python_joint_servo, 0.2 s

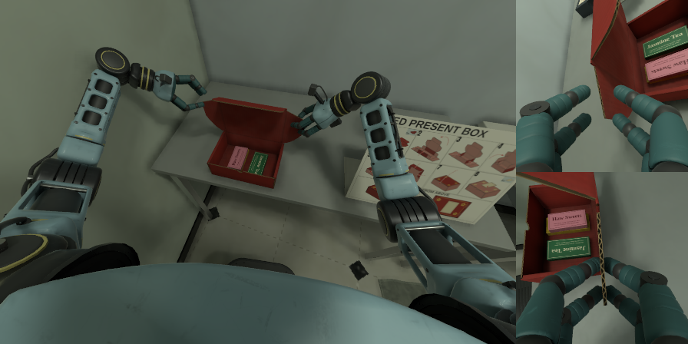R joints 44 14 -22 85 60 -93 46, 573 -62 961, 17 62 -77, 97 -25 1, 0, tips 19 -6 131, 19 6 130, -19 9 130, -19 -4 130. L joints 46 45 -19 73 97 -81 -17, 604 276 1014, 35 -75 -56, -78 10 -62, 24, tips 19 20 131, 19 -20 131, -19 -20 131, -19 20 131. Torso joints 686. Base. Head 8 58. Camera 123 11 1371, 52 7 -85, 14 -99 0
right.servo_j([0.765, 0.251, -0.384, 1.476, 1.044, -1.615, 0.810])
right.gripper.move(0.000)
right.move_thumb(0.019, -0.006, 0.131)
right.move_index(0.019, 0.006, 0.130)
right.move_middle(-0.019, 0.009, 0.130)
right.move_ring(-0.019, -0.004, 0.130)
left.servo_j([0.796, 0.792, -0.340, 1.275, 1.701, -1.421, -0.298])
left.gripper.move(0.024)
left.move_thumb(0.019, 0.020, 0.131)
left.move_index(0.019, -0.020, 0.131)
left.move_middle(-0.019, -0.020, 0.131)
left.move_ring(-0.019, 0.020, 0.131)
torso.move(0.686)
base.move(0.000, 0.000, 0.000)
head.move(0.141, 1.010)

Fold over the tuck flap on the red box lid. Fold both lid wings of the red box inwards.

right.servo_j([0.765, 0.251, -0.384, 1.477, 1.044, -1.615, 0.811])
right.move_thumb(0.019, 0.018, 0.116)
right.move_index(0.019, -0.027, 0.105)
right.move_middle(-0.019, -0.026, 0.105)
right.move_ring(-0.019, 0.026, 0.108)
left.servo_j([0.950, 0.754, -0.439, 1.143, 1.628, -1.532, -0.129])
left.move_middle(-0.019, -0.020, 0.130)
left.move_ring(-0.019, 0.021, 0.131)
